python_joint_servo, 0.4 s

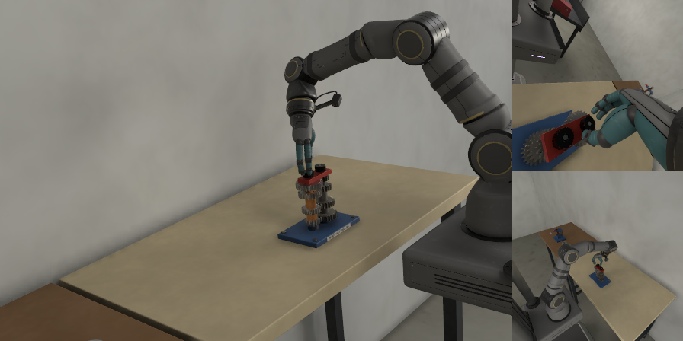R joints -12 27 -13 84 37 89 -126, 449 107 161, 1 -1 -100, -48 88 -1, 30, tips 13 18 104, 20 61 105, 5 61 105. Torso joints 542. Base. Camera -443 1202 624, 66 -69 -31, -74 -66 -11
arm.servo_j([-0.217, 0.478, -0.225, 1.472, 0.652, 1.557, -2.206])
arm.gripper.move(0.030)
arm.move_thumb(0.013, 0.018, 0.104)
arm.move_index(0.020, 0.061, 0.105)
arm.move_middle(0.005, 0.061, 0.105)
torso.move(0.542)
base.move(0.000, 0.000, 0.000)

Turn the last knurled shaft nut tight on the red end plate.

arm.servo_j([-0.269, 0.703, -0.152, 1.147, 0.355, 1.895, -2.727])
